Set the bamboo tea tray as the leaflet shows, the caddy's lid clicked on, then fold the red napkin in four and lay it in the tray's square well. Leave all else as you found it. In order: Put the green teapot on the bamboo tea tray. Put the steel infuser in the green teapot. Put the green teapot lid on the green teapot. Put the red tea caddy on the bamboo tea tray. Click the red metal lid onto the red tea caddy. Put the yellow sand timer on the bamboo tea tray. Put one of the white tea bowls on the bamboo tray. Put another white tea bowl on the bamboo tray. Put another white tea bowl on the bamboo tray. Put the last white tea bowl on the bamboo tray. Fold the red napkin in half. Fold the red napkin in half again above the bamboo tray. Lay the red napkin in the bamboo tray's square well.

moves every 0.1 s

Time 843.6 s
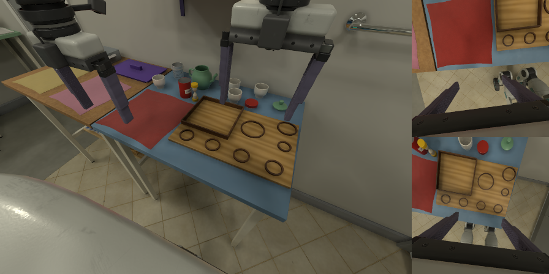C547 R526552320500600500591500459128e576496265 L437563330500600500591500459128e379505283

hold
B500500502
B500500508
B500500517
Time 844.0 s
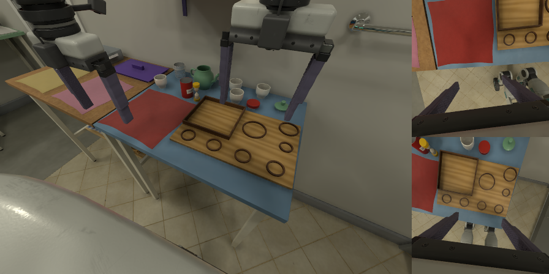C547 R526552320500600500591500459128e576496265 L437563330500600500591500459128e379505284

B500500525
R499500500 L499500500 B500500533
B500500540
B500500547
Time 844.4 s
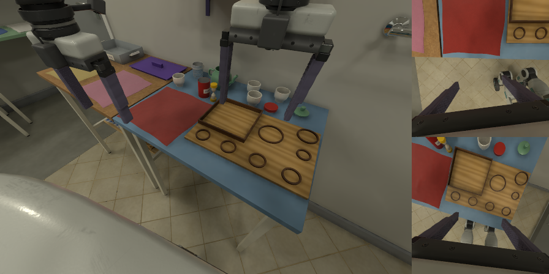C547 R526552320500600500591500459128e577496264 L437563330500600500591500459128e380505285

B500500554
R499500500 L499500499 B500500560
B500500565
B500500569
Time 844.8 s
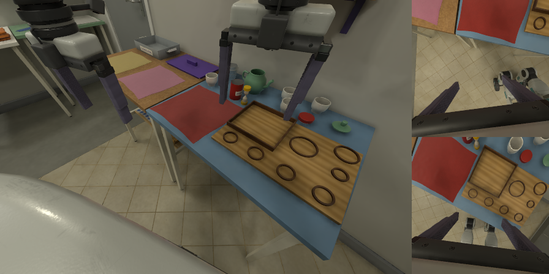C547 R526552321500600500591500459128e577496263 L436563330500600500591500459128e380505286

B500500573
B500500576
B500500579
B500500580
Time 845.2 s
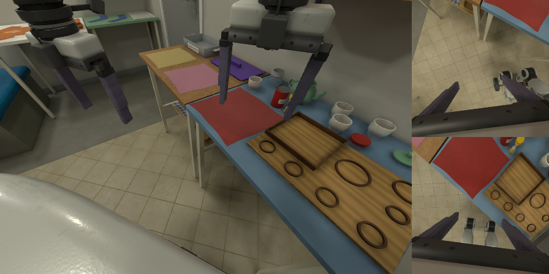C547 R526552320500600500591500459128e577496263 L436563330500600500591500459128e380505287

B500500580
B500500579
B500500578
B500500576
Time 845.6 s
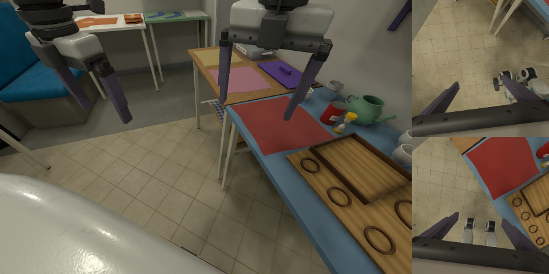C547 R526552320500600500591500459128e577496263 L436563330500600500591500459128e380505286

B500500574
B500500570
B500500565
B500500559
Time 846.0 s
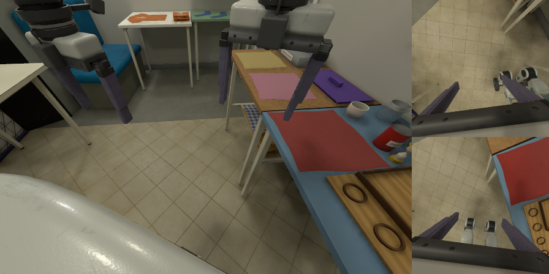C547 R526552320500600500591500459128e577496264 L436563330500600500591500459128e380505286

B500500554
B500500547
B500500540
R501500500 L501500500 B500500533
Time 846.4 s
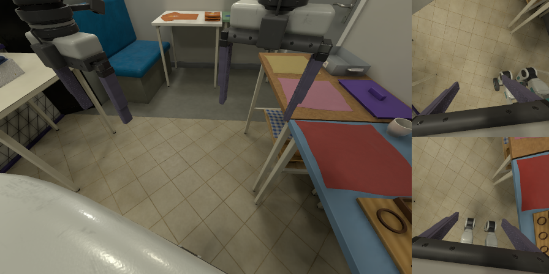C547 R526552320500600500591500459128e576496265 L437563330500600500591500459128e378505283

B500500525
B500500517
R501500500 L501500501 B500500509
B503500503
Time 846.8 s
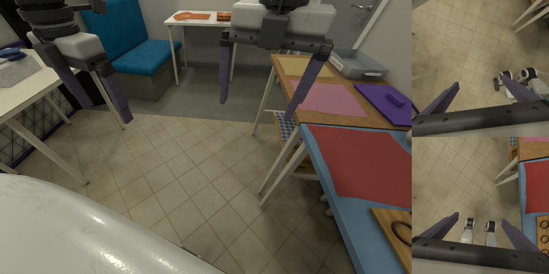C547 R526552320500600500591500459128e576496265 L437563330500600500591500459128e379505283

B512500500
B524500499
B536500499
B546500499
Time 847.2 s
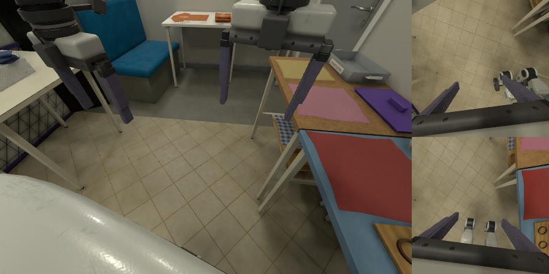C547 R526552321500600500591500459128e575496263 L437563330500600501591500459128e378505281

B554500500
B559500500
B562500499
B562500499
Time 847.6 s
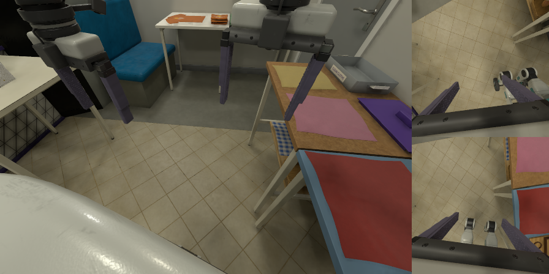C547 R526552321500600500591500459128e574496262 L437563330500600500591500459128e377505280

B559500499
B553500500
B545500500
B535500500
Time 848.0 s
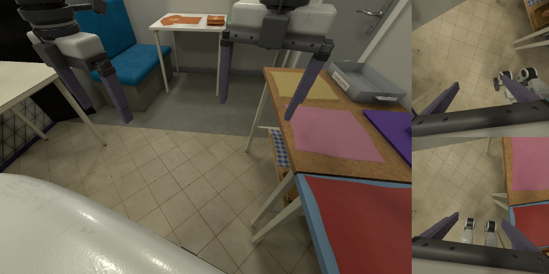C547 R526552320500600500591500459128e575496263 L437563330500600500591500459128e378505281

B524500499
B512500499
B503500498
B499500494
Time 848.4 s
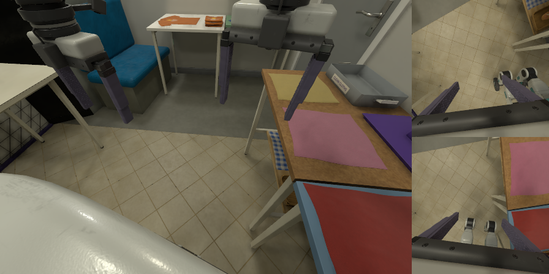C547 R526552320500600500591500459128e576496266 L437563330500600500591500459128e379505283

B499500488
B500500481
B500500474
R501500500 L501500500 B501500468
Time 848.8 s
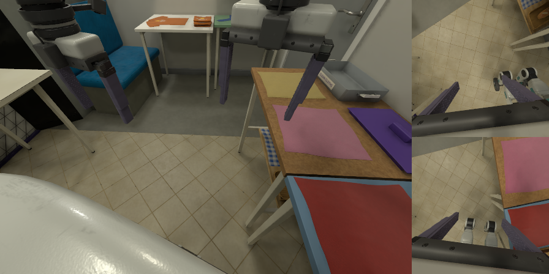C547 R526552320500600500591500459128e575496266 L437563330500600500591500459128e378505282

B501500463
B500500457
B500500452
B500500447
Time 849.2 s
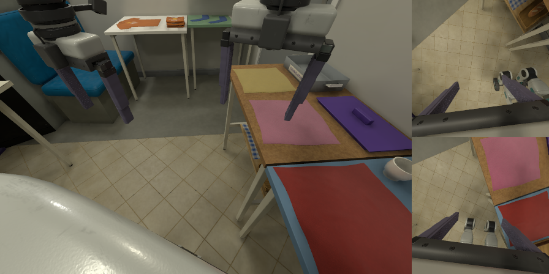C547 R526552321500600500591500459128e575496267 L437563330500600500591500459128e378504281

R501500500 L501500501 B500500442
B500500437
B500500434
B500500430
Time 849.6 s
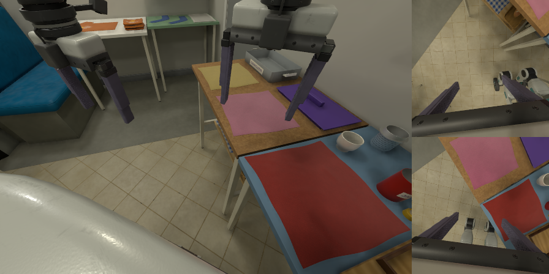C547 R526552320500600500591500459128e576496265 L437563330500600500591500459128e379504283

B500500427
B500500424
B500500422
B500500420
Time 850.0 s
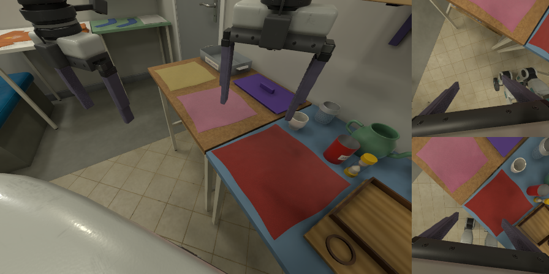C547 R526552320500600500591500459128e576496265 L437563330500600500591500459128e379504283

B500500419
B500500418
B500500418
B500500418
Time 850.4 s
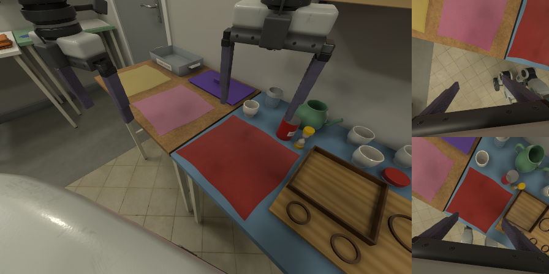C547 R526552320500600500591500459128e575496268 L437563330500600500591500459128e377504280

B500500419
B500500420
B500500421
B500500423
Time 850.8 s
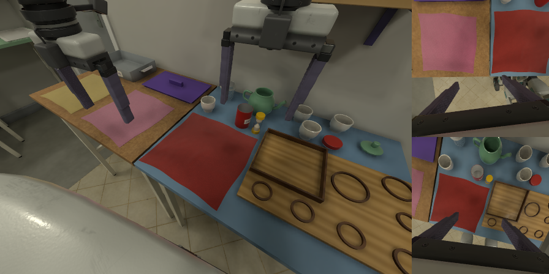C547 R526552320500600500591500459128e575496268 L437563330500600500591500459128e377504280

B500500426
B500500429
B500500433
B500500437
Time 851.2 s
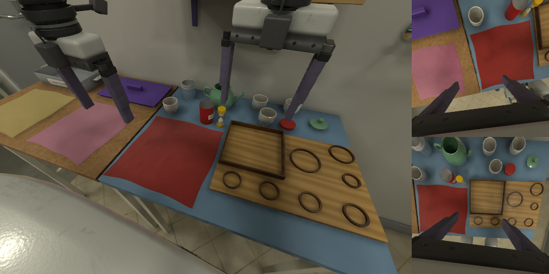C547 R526552320500600500591500459128e575496267 L437563330500600500591500459128e378504281

B500500441
B500500445
B500500450
B500500455
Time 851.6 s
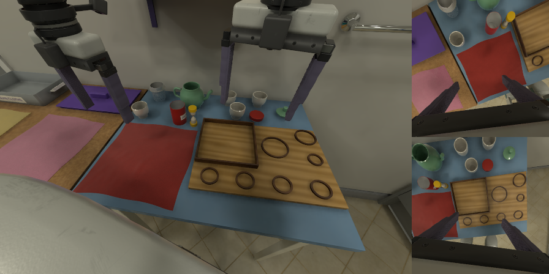C547 R526552320500600500591500459128e575496267 L437563330500600500591500459128e378504281

B500500461
L499500500 B500500467
R499500500 B500500473
B500500478
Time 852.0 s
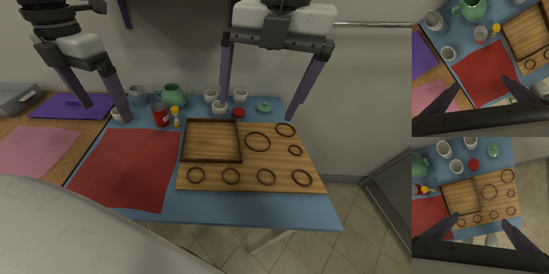C547 R526552320500600500591500459128e576496266 L437563330500600500591500459128e378504282

B500500485
L500500499 B500500491
R499500500
L499500500
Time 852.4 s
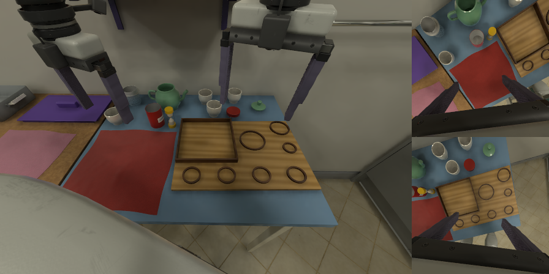C547 R526552320500600500591500459128e576496265 L437563330500600500591500459128e379504283

hold
hold
hold
R508500495
R518500490501499500500
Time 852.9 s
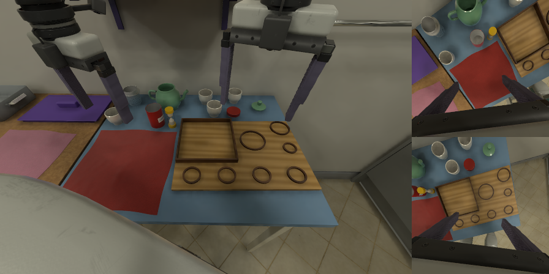C547 R527552319500600500591500459128e578496265 L437563330500600500591500459128e379505283

R529500484502497499500
R537501478503496499500
R542501476503496499500e542498471
R544501475503496499500e539499468
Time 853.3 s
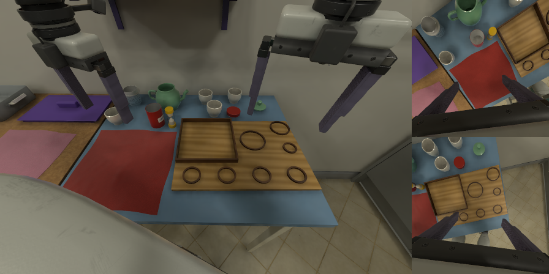C547 R543552311501600505593501464128e594495255 L437563330500600500591500459128e379505283

R543501475502496498500
R543501475503495498500
R544501475503495498500
R544501475503495499500
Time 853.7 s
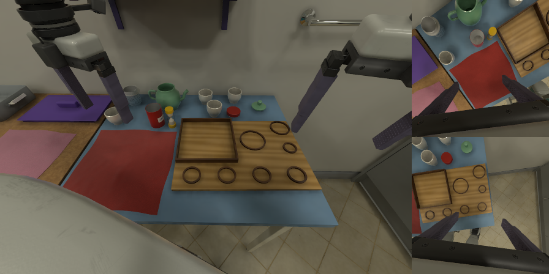C547 R562553300503599511596500471128e611499239 L437563330500600500591500459128e379505283

R543502476503495499500e528512458
R543503475503495498500
R543502475503495498500
R543503476503496499500
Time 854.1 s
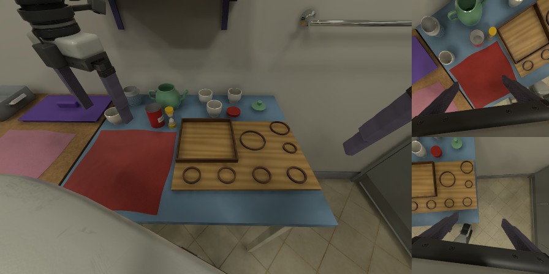C547 R582554289503599517598500479128e623506219 L437563330500600500591500459128e379505283

R543505475503496499500
R542506475503496499500
R541507476503496499500
R538508478502497499500
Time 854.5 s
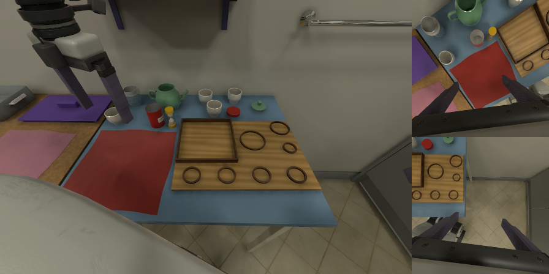C547 R601556278503597523599501486128e629518199 L437563330500600500591500459128e379505283

R530508483502498499500
R520506489
R510503494500499499500
R503501498
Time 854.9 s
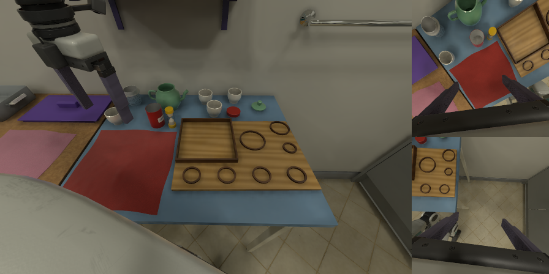C547 R610559272503597525599500488128e629524189 L437563330500600500591500459128e379505283

hold
hold
L501501501
L504504505503502497500
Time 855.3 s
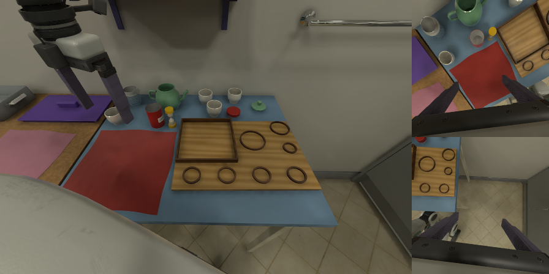C547 R610559272503597524599500488128e629524190 L437563331501600501591500459128e379505283

L510509513507505493500e492517499
L519514521512509489500e490524499
L530515527516513486500e489533501
L543511530521517483500e490544504
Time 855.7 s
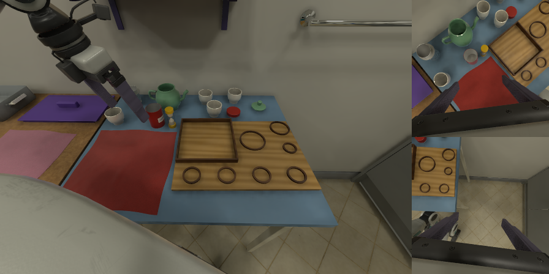C547 R610559272503597524599500488128e629524190 L450569342525594523580493441128e374520284

L555503529524520481500e493549507
L565493524526522480500e499547512
L570482516527522481500e504546515
L567474507526520483500e509541516
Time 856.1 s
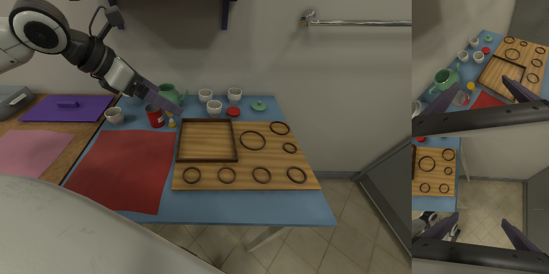C547 R610559272503597524599500488128e629524190 L476564349555573540558501419128e374536288

L558471500522517485500e511531515
L544475496517513488500e507520509
L525484496510508493500e503510504
L509494498504503497500
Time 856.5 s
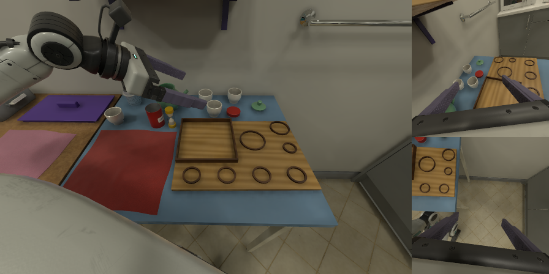C547 R610559272503597524599500488128e629524190 L491555348571555544545512411128e378546293

hold
hold
L495506506500501500484
L489514514499502500500
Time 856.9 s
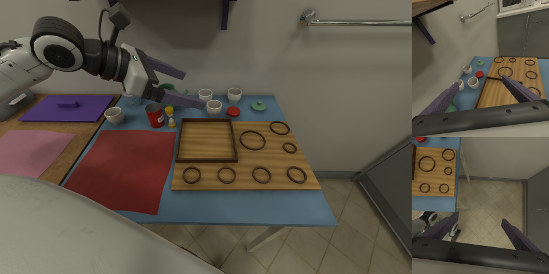C547 R610559272503597524599500488128e629524190 L490557350572554543544512411128e377544291

L483522522498504500500e490472486
L478527529498506500500e493476491
L474526535498507501500e502512502
L472522538497510501500e513545514
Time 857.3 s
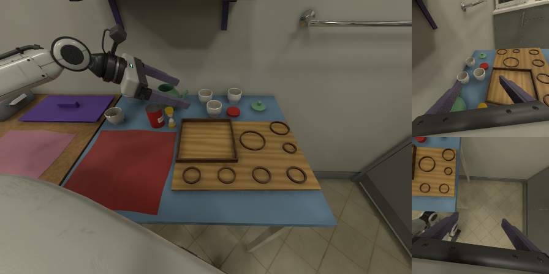C547 R610559272503597524599500488128e629524190 L480569364576556533535508407112e375541289

L472515539496513502500
L475508539496515502500
L480501535497515503500
L483497532497513503500
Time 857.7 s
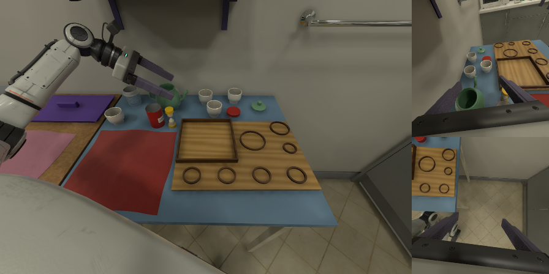C547 R610559272503597524599500488128e629524189 L468571382580559510510502401112e395558308

L484497528497511503500
L487502523498509503500
L491504516499506503500
L496503507
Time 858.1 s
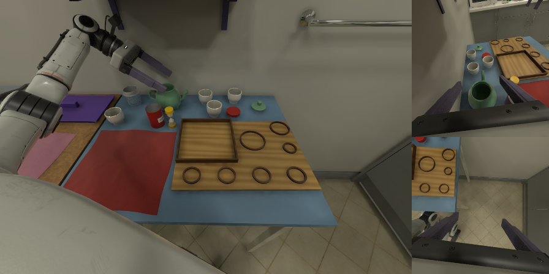C547 R610559272503597524599500488128e629524189 L464572389579561499500499400112e405553317

hold
hold
hold
L500506500
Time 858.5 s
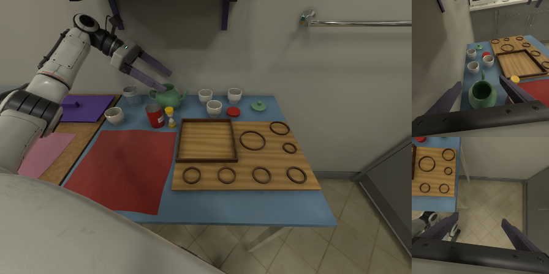C547 R610559272503597524599500488128e629524190 L464573389579562500500500400112e406553317

L501514499
L501523500
L500529501
L500531500
